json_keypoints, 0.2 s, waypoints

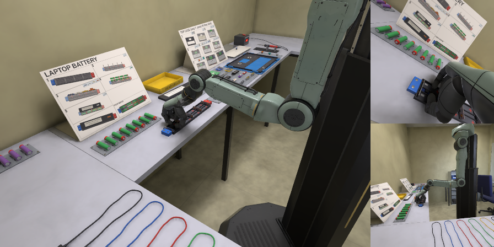R 426 -315 768, 1 5 -100, 64 -77 -3, 6, tips 22 38 129, 24 75 130, 8 52 85, -13 48 75. Base. Camera 509 555 1334, -13 -84 -54, -99 16 -2
{"arm": {"points": [424.8, -321.1, 888.3, 418.0, -305.3, 768.8, 434.8, -325.6, 768.0], "thumb": [22.1, 38.0, 129.0], "index": [23.7, 75.4, 129.7], "middle": [8.0, 51.6, 85.0], "ring": [-13.3, 47.7, 75.3]}, "base": [0.0, 0.0, 0.000]}

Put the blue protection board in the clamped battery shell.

{"arm": {"points": [425.5, -321.8, 898.1, 417.5, -304.8, 778.8, 435.1, -325.9, 777.8], "thumb": [22.2, 38.4, 129.0], "index": [23.4, 77.9, 131.0], "middle": [8.0, 51.6, 88.0], "ring": [-13.3, 48.8, 79.0]}}
